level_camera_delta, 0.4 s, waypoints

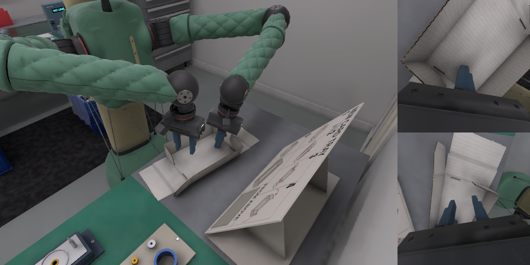R -49 498 504, -1 100 1, -92 -1 40, 38. L 60 570 591, -21 97 -15, -90 -13 42, 0. Base. Camera 585, -1 66 76, 100 2 0

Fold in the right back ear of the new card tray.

R536505416499500499500 L500506500500500500500 B500500500
